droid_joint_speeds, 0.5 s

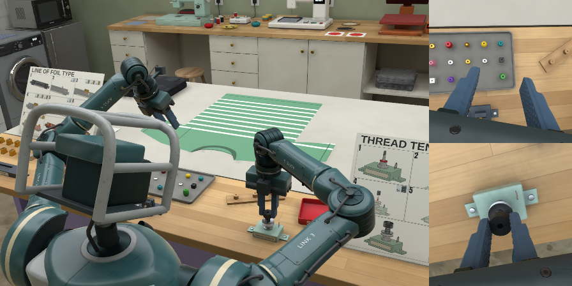R joints 108 31 -95 88 -74 94 57, 492 -127 76, -1 2 -100, 0 -100 -2, 23. L joints 109 37 -68 78 -95 101 26, 567 217 257, 46 -12 -88, -25 -97 0, 50. Torso joints 296. Base. Camera -444 -488 764, 79 43 -43, 46 -89 -6

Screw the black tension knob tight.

[0.00, 0.00, 0.00, -0.01, 0.01, 0.00, 0.02, 0.63, 0.00, 0.00, 0.00, 0.00, 0.00, 0.00, 0.00, 0.55, 0.000, 0.000, 0.000, 0.000]
